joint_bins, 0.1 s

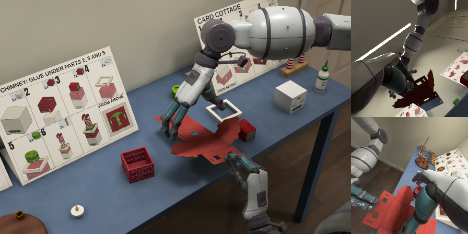R joints 116 33 -88 92 108 -67 -30, 711 9 199, -11 -11 -99, 4 99 -11, 119, tips 22 -32 141, 30 148 142, 6 148 142. L joints 61 36 -88 115 -95 -76 93, 596 -32 109, 100 -9 0, 2 25 -97, 0, tips 22 -48 153, 30 -64 155, 6 -64 154. Torso joints 432. Base. Camera -2 645 1021, 60 -47 -64, -61 -79 0

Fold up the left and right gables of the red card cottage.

130 123 125 125 126 123 131 255 128 128 128 128 128 128 128 128 128 129 130 127 129 129 132 124 0 128 128 128 128 128 128 128 128 128 128 128 128 128
